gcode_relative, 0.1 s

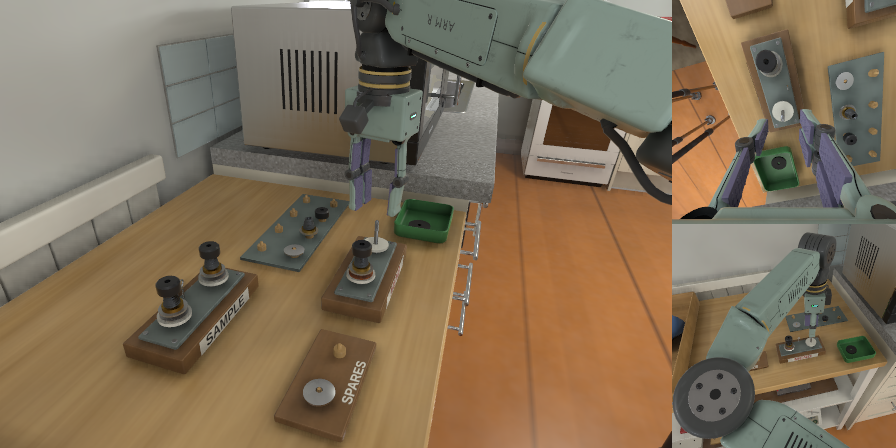R 702 0 114, 0 0 -100, 95 -31 0, 40. Camera 620 544 369, 22 -85 -48, -97 -26 1

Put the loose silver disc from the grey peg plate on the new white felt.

G91 G1 X12.9 Y1.5 Z0.6 A0.0 B0.0 C0.0 S38.4
